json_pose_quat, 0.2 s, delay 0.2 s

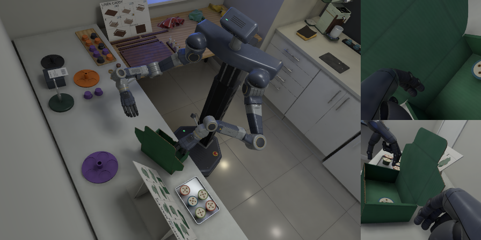R 529 -261 154, -2 42 -91, 55 76 34, 24, tips 15 27 124, 21 67 125, 5 66 125, -13 67 122, -28 69 109. L 529 84 123, 13 -5 -99, -93 34 -14, 76, tips 15 -1 124, 24 -92 126, 6 -92 125, -10 -41 66, -21 -39 59. Base. Camera 1215 357 1334, -56 -26 -79, -60 78 16
{"right": {"position": [0.529, -0.261, 0.154], "rotation": [0.070, -0.278, -0.936, -0.204], "gripper": 0.024, "thumb": [0.015, 0.027, 0.124], "index": [0.021, 0.067, 0.125], "middle": [0.005, 0.066, 0.125], "ring": [-0.013, 0.067, 0.122], "little": [-0.028, 0.069, 0.109]}, "left": {"position": [0.529, 0.084, 0.123], "rotation": [0.041, -0.572, 0.817, -0.058], "gripper": 0.076, "thumb": [0.015, -0.001, 0.124], "index": [0.024, -0.092, 0.126], "middle": [0.006, -0.092, 0.125], "ring": [-0.010, -0.041, 0.066], "little": [-0.021, -0.039, 0.059]}, "base": [0.000, 0.000, 0.000]}

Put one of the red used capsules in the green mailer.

{"right": {"rotation": [0.069, -0.278, -0.936, -0.203], "thumb": [0.014, 0.027, 0.125], "index": [0.021, 0.066, 0.125], "little": [-0.028, 0.070, 0.109]}, "left": {"position": [0.540, 0.184, 0.124], "rotation": [0.040, -0.572, 0.817, -0.056], "gripper": 0.075, "index": [0.024, -0.092, 0.125], "ring": [-0.010, -0.041, 0.065], "little": [-0.022, -0.039, 0.059]}}
